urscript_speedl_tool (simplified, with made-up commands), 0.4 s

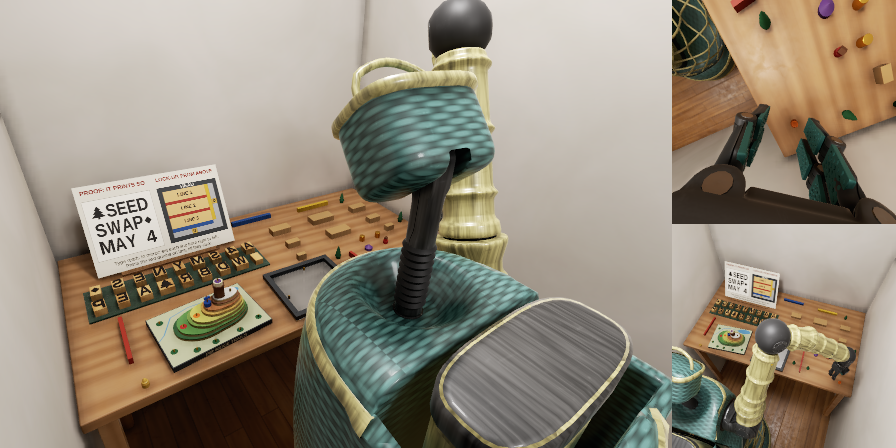R 350 596 1109, -1 100 -1, 10 1 99, 48. Base. Camera 740, 2 49 87, 100 -5 0

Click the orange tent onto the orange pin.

speedl(in_tool([-0.110, 0.078, 0.130, 0.00, 0.00, 0.00]), a=5)
rq_move(146)
set_base([0.000, 0.000, 0.000])
